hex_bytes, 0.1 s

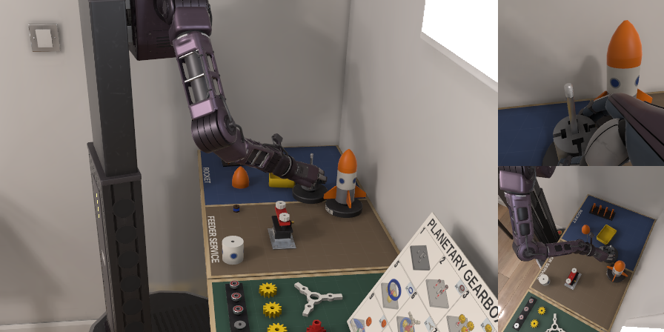R 184 813 1602, 18 69 70, 97 0 -25, 44, tips 15 13 105, 22 70 106, 7 71 106, -8 36 47, -18 35 43. Base. Camera 873, 0 44 90, 100 -1 0

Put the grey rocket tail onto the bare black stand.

7CF7BE7CC80A7FC7EAA32800800800800800800800800800800800800800800800800800800
